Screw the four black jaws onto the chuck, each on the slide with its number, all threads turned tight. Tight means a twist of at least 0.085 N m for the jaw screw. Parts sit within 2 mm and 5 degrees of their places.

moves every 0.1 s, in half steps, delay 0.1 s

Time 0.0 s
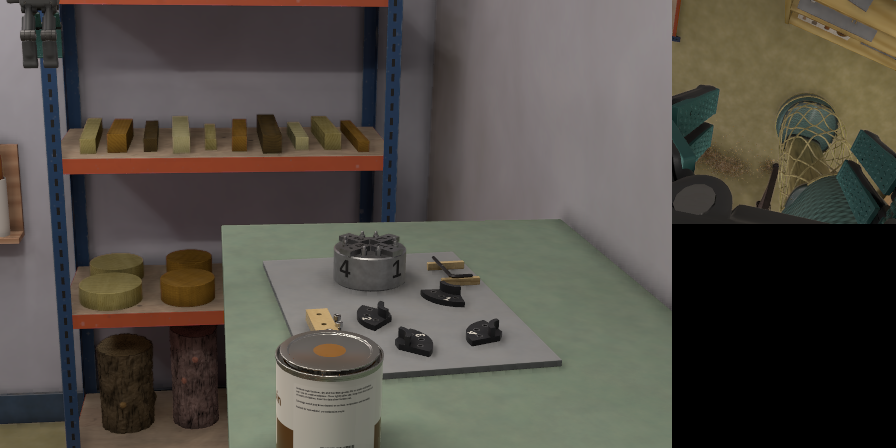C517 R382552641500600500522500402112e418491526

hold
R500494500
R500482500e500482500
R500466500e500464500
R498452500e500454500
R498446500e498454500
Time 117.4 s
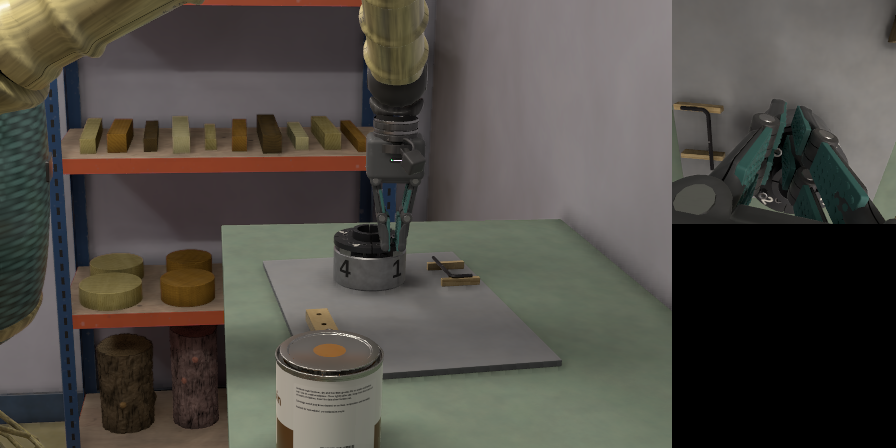C517 R520605590500600500400500503009e503484489

R502500502500488500500
R510500502500452500500
R516500502498422502500
R518498504500404500500
R518500510500398500500
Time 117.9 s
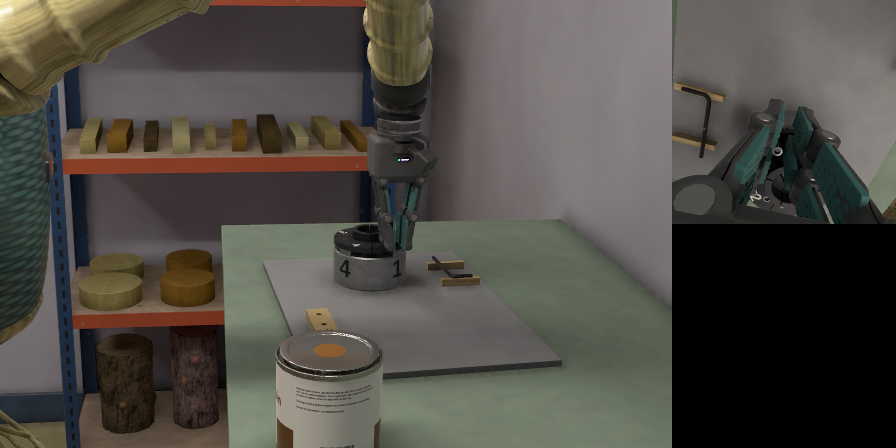C517 R522605591500600500405500469012e504487488

R514500512500398500500
R512500514500398500500
R512500516500398500500
R506500518500400500500
R502500520500402500500e510524508
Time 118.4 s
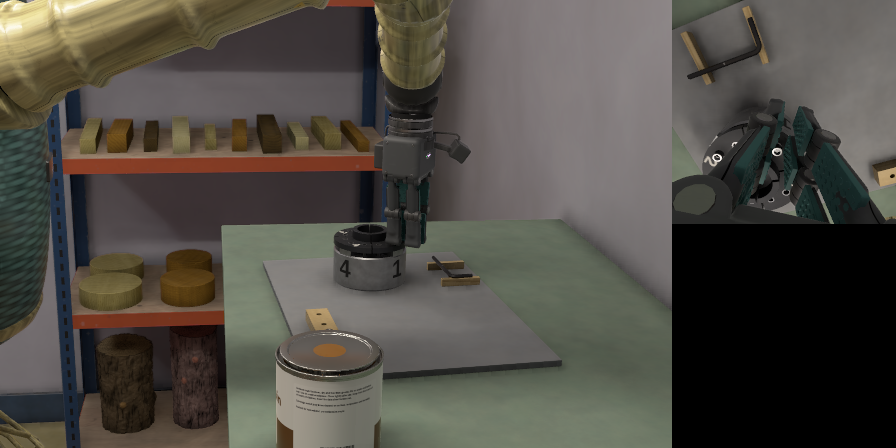C517 R526605594500600500470500405012e509499485

R500500516500422500500
R498500510500448500500
R498500506500472500500
R500500502
hold
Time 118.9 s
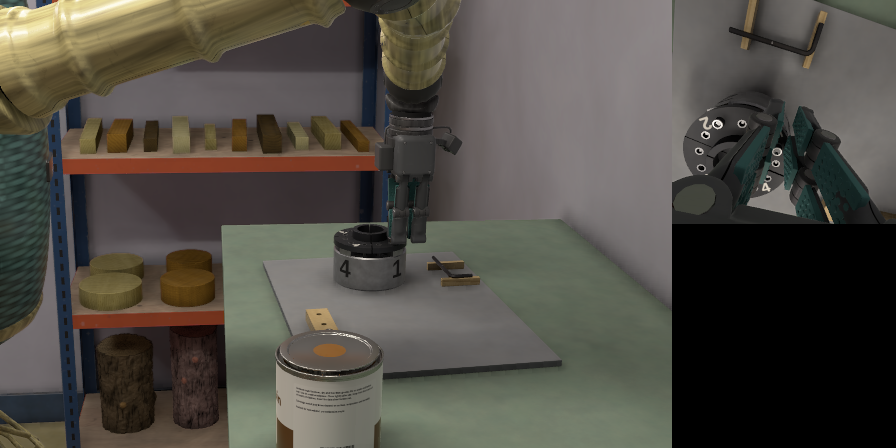C517 R526605597499600500522500402012e511503486

hold
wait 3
R498498500
hold
hold
hold
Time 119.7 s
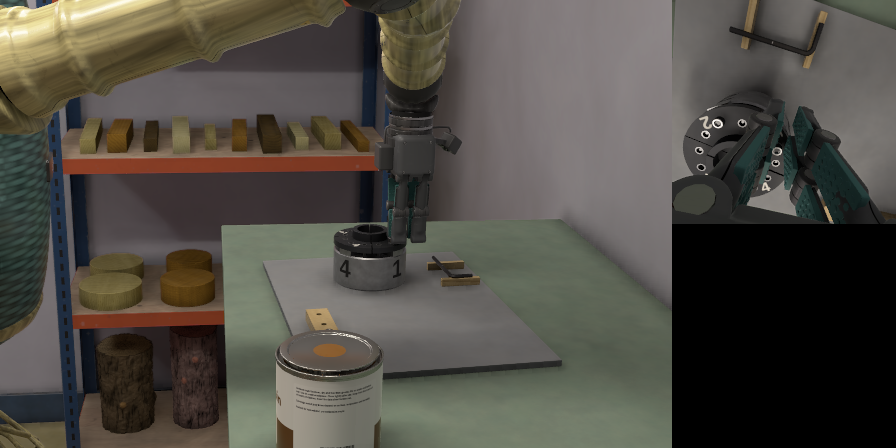C517 R526605597499600500522500402012e511503486

R500500496500520498495
R500500492500546498500
R498498486500574500500
R496498482500594500500
R492498482500604500497
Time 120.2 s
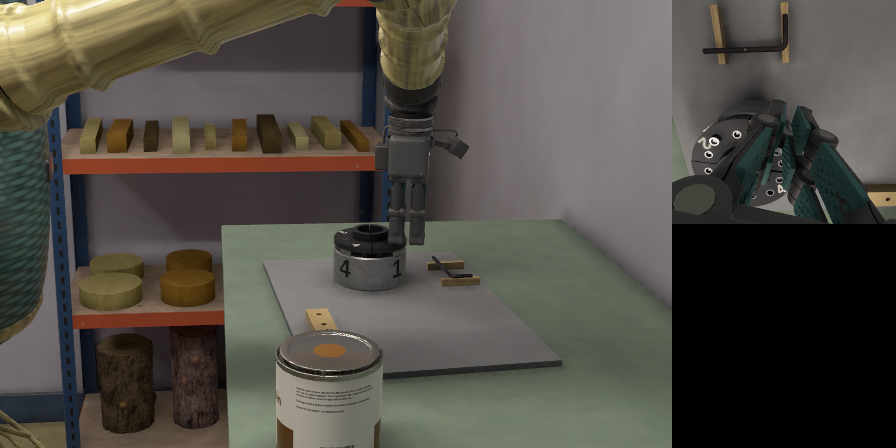C517 R526605595500600500481500402009e510501486

R488498482500604500500
R484498486500602500500
R482498488500602500500
R480498492500600502500e480456516
R480498496500598502500
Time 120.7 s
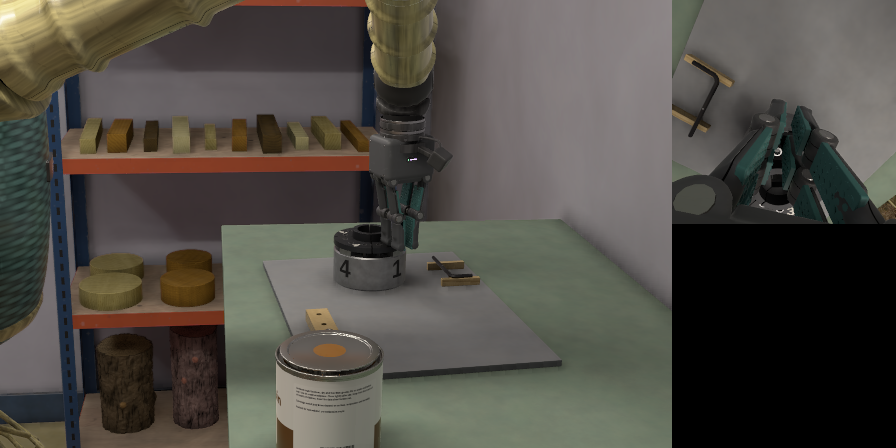C517 R523605591501600500408501460009e506491486

R482498500500582500500
R486498502500556500500
R494498502500520502503
R502498502500482502500
R510498500500446500500
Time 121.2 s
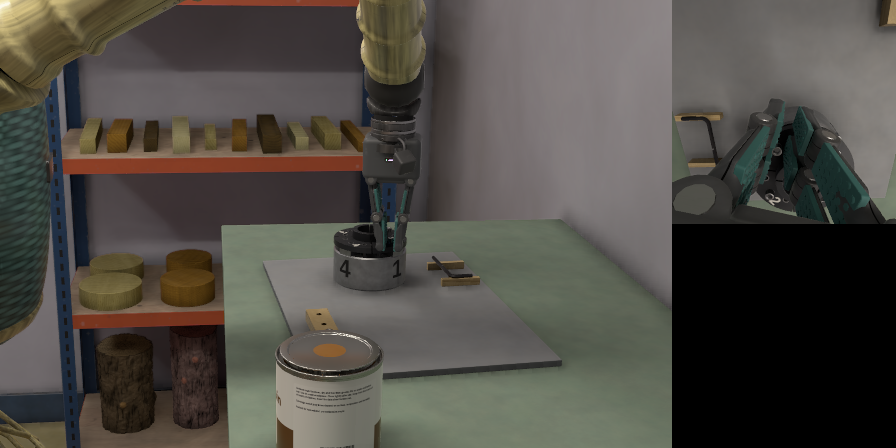C517 R520605591500600500400500508012e502483490

R516500502500416500500
R518500504500402500500
R518502508500398500500
R514502512500398500500
R512500516500398500500
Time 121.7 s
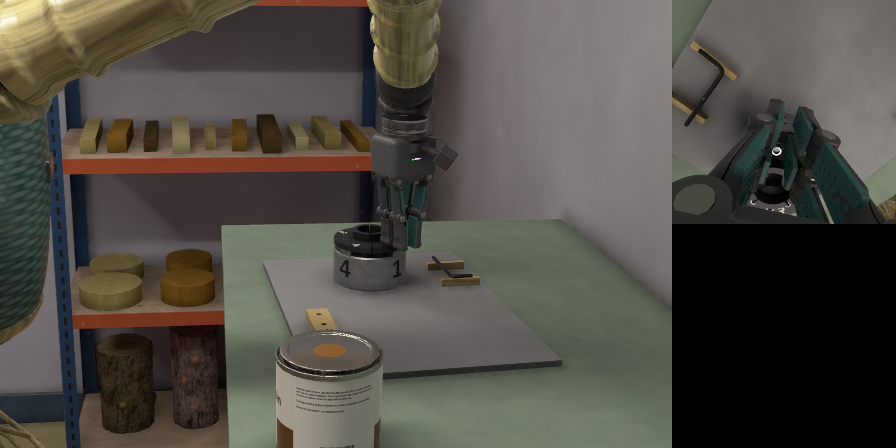C517 R524605592500600500426500433012e507493485

R510500518500398500500e512528504
R508500518500400500500e512528508
R502500520498404498500
R498500516500426498500
R498500508500456500495
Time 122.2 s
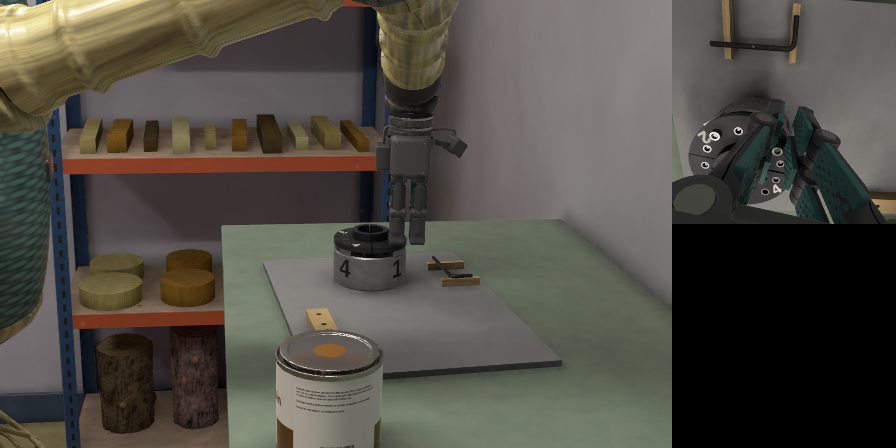C517 R526605597500600500507500400012e510502486

R500498500500496500500
R500500494500534500500
R500500488500568500500
R496500482500594500500
R492500482500604500497
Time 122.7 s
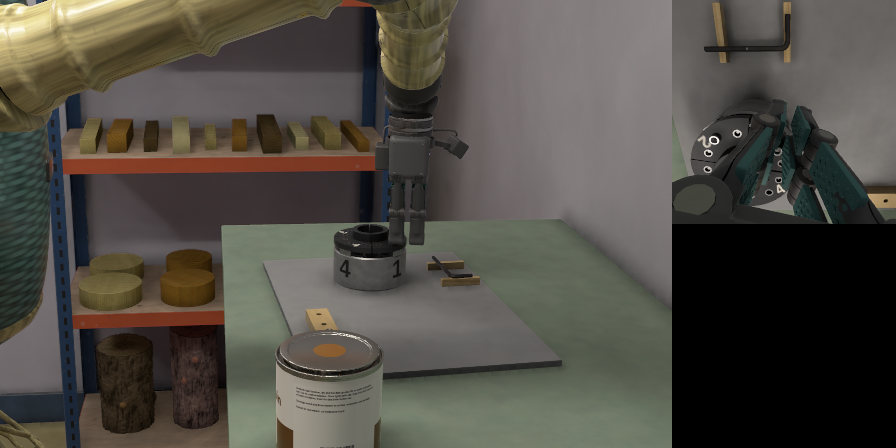C517 R526605595500600500483500401009e510501486

R488500484500604500500
R486500486500602500500
R484500488500602500500
R482500492500600500500e480456516
R480500496500598500500e480454522
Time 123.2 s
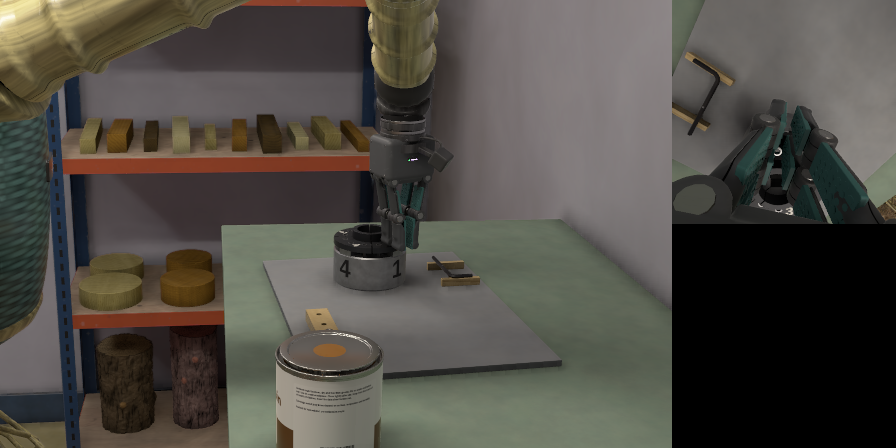C517 R523605591501600500409501458009e506492486

R482500498500584502500e482462522
R488500502500560502500e488474518
R494500502500526500504
R502500500500484500500
R508500500500448502500
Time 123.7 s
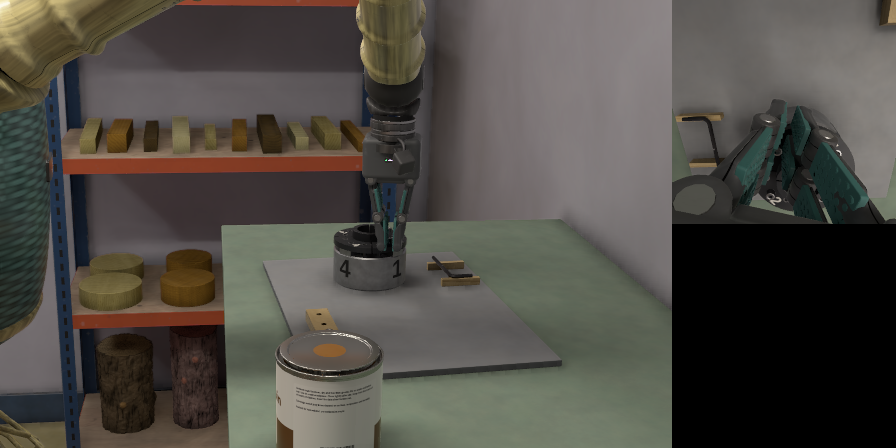C517 R520606590501600500400501509011e502483490

R514500502500418502500
R516500506500402500500
R516500510500398500500
R516500514498396500500
R514500516498396498500
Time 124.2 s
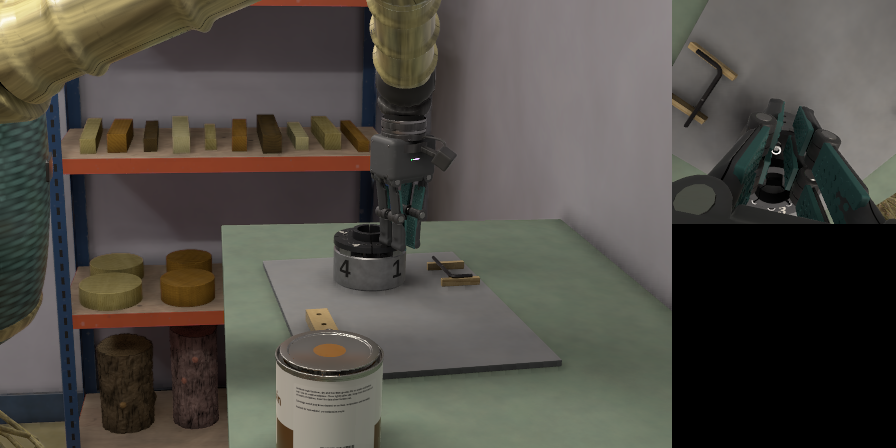C517 R524605592500600500424500435013e507493485

R512500516500398500500
R506500518500400500500
R502500518500404500500
R500500516500424500500
R500500510500452500494
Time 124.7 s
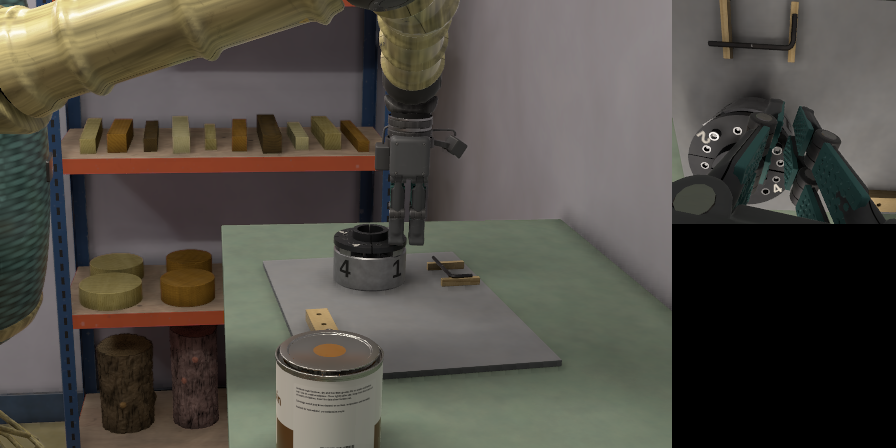C517 R526605596500600500506500400013e511503485

R498500502500492500500
R500500494500530500500
R498500488500566500500e490474498
R496500482500592500500
R492500482500602500500
